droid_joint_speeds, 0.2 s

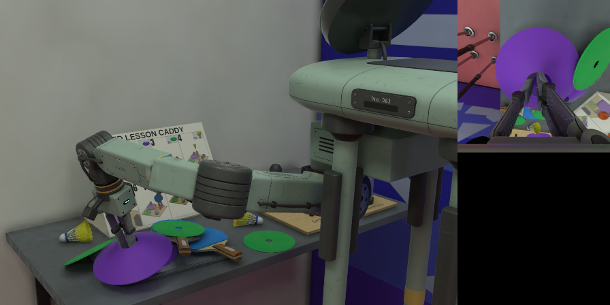R joints -102 105 89 95 58 88 -97, 559 350 109, 6 -29 -95, 97 24 -1, 10. Torso joints 607. Base. Camera -532 885 643, 77 -59 -26, -61 -80 0

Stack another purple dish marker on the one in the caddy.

[-0.17, 0.13, -0.17, 0.08, -0.15, 0.13, 0.01, 0.91, 0.000, 0.000, 0.000, 0.00]
